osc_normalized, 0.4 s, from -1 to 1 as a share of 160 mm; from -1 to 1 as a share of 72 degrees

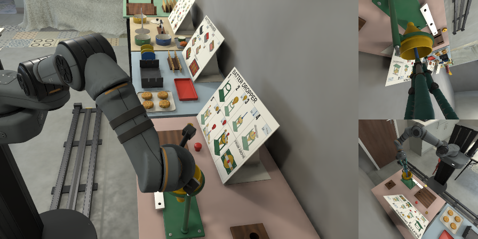R 561 -232 977, 33 65 -69, -93 8 -36, 14. Base. Camera 426 -753 1541, 17 78 -60, 98 -18 5

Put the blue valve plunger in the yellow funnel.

[-0.001, 0.001, -0.062, 0.000, 0.000, 0.000, 1.00, 0.000, 0.000, 0.000]
